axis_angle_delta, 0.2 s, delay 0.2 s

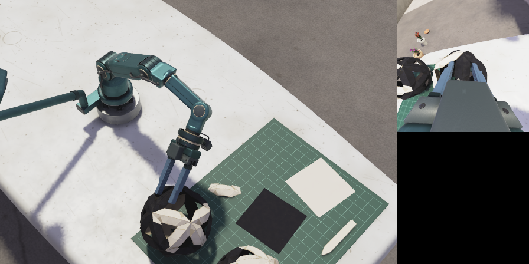R 438 -195 909, 18 -77 -61, -95 3 -32, 44. Camera 917 -587 2027, -40 43 -81, 73 68 0

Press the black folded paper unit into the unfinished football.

position: -0.6 0.0 1.5; rotation: 0.19 -0.98 0.01 1.2
